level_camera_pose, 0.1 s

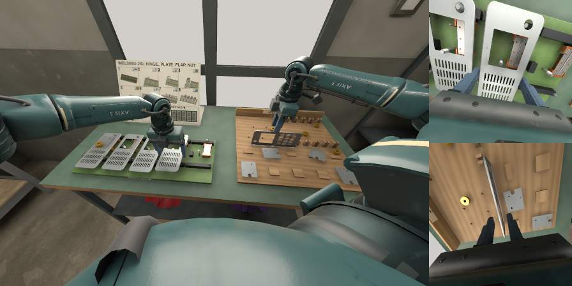R 241 356 437, 0 100 2, -8 2 -100, 27. L -166 428 362, 0 100 -1, 100 0 -9, 85. Base. Head -25 46. Camera 483, 0 72 70, 100 0 0
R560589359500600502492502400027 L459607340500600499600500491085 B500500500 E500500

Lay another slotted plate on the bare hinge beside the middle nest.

L459609341500600500600500491074
